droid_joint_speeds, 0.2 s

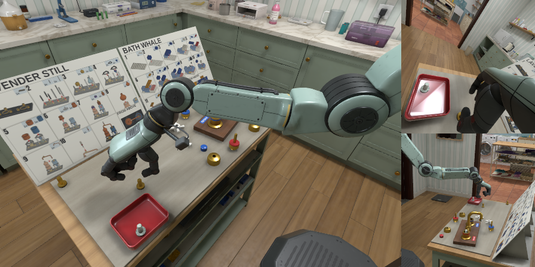R joints -31 30 62 19 -57 -31, 631 422 84, 2 3 -100, 54 84 4, 24, tips 22 26 129, 23 86 130, 8 52 89, -13 48 79. Torso joints 691. Base. Camera 264 590 561, 49 -58 -65, -74 -67 4

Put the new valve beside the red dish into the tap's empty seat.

[0.12, 0.08, -0.20, 0.03, 0.14, -0.06, 0.79, 0.000, 0.000, 0.000, 0.000, 0.000, 0.000, 0.000, 0.000, 0.000, 0.000, 0.000, 0.000, 0.000, 0.000, 0.000, 0.00]
